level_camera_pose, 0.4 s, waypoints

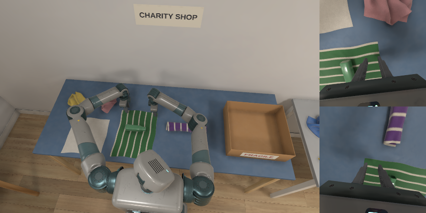R -54 1324 776, 1 100 6, -10 6 -99, 41. L -282 1343 820, 0 100 0, 11 0 99, 39. Base. Camera 2245, -1 85 53, 100 2 0
R486831444501600506490506401041 L430836455500600500511500599039 B500500500

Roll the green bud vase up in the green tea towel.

R473836452500600500490500401038
